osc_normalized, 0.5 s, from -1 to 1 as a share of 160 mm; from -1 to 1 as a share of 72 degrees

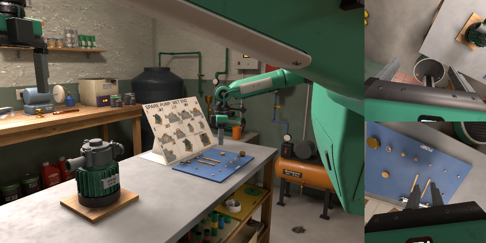R 443 -562 940, 1 2 -100, -26 97 1, 24. L 657 192 1225, 0 0 -100, 0 -100 0, 110. Base. Camera 229 518 1265, 33 -92 -21, -94 -34 -1

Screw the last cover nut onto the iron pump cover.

[-0.328, -0.523, -0.239, -0.004, -0.003, 0.276, 0.56, 0.000, 0.000, 0.000, 0.000, 0.000, 0.000, -1.00, 0.000, 0.000, 0.000]
